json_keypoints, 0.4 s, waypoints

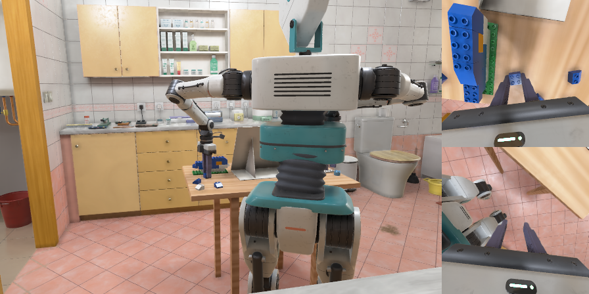R 259 -101 145, 0 0 -100, 83 -56 0, 46. L 424 489 19, 0 0 -100, -71 -71 0, 30. Base. Camera -1065 -57 475, 94 29 -19, 30 -95 -1
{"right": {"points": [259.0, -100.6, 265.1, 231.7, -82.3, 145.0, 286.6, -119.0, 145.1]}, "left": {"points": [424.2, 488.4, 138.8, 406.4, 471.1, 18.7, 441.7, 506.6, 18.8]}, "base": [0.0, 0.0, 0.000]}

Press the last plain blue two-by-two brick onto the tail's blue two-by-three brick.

{"right": {"points": [258.8, -100.4, 264.4, 231.3, -81.9, 144.5, 286.2, -118.8, 144.4]}, "left": {"points": [426.7, 490.9, 185.9, 419.5, 484.3, 65.9, 433.7, 498.4, 66.0]}}
